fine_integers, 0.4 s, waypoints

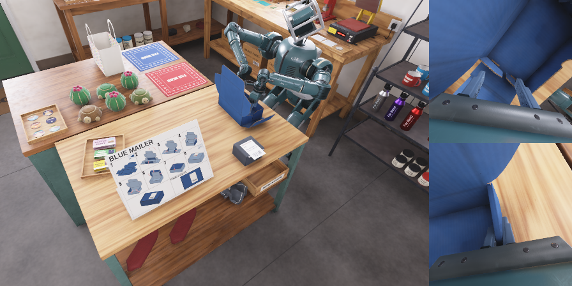R 525 -71 31, 60 -3 -80, -5 -100 0, 9. L 531 167 110, 12 -7 -99, -91 -41 -8, 66. Base. Camera 1426 1004 1054, -42 -55 -72, -82 57 4
52519,-7051,3090,29641,-770,9831,911,53103,16694,11046,-26182,17083,-2258,6577,0,0,0

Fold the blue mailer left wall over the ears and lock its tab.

52360,-7123,2303,29652,-809,9921,45,51796,22561,14767,-29797,10204,-5956,6577,-16,-1,-2
